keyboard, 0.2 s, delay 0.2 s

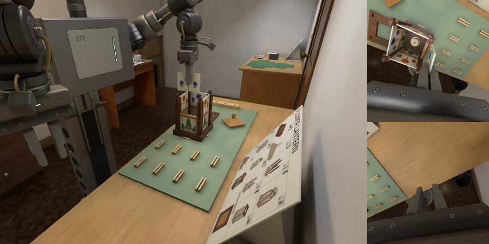R -250 226 306, 0 100 0, -69 0 -73, 22. L 22 225 803, 0 100 -1, -30 -1 -95, 2. Base. Camera 1312, 0 46 89, 100 1 0

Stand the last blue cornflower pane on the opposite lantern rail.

L> w1 e2 x2
